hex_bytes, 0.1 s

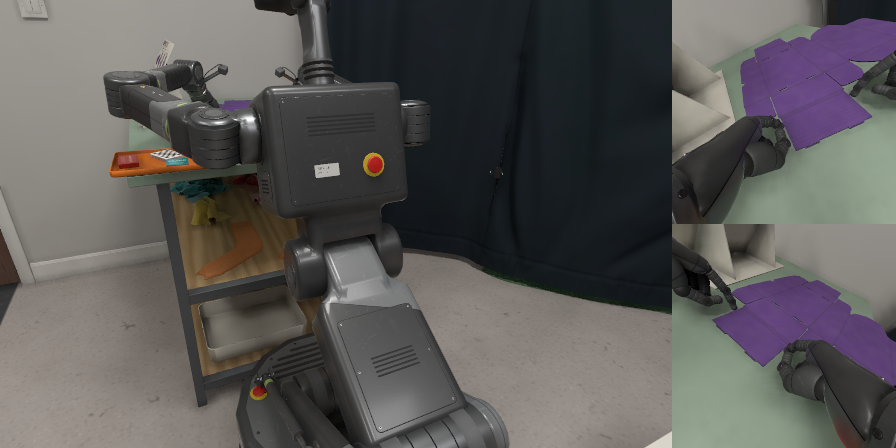R -200 323 1443, -26 95 -18, -55 1 83, 0, tips 33 78 95, 27 111 121, 6 40 64, -10 38 59, -22 38 55. L -394 320 1385, 32 95 2, 26 -6 -96, 0, tips 33 -78 94, 27 -112 121, 5 -40 64, -10 -38 59, -22 -38 55. Base. Camera 1148, 1 44 90, 100 -2 0

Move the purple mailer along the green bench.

800800800800800800FFF8008008008008008008008008008008008008008008008038068037F6800803FFF80080080080980E807800800800800800800800800800800800800
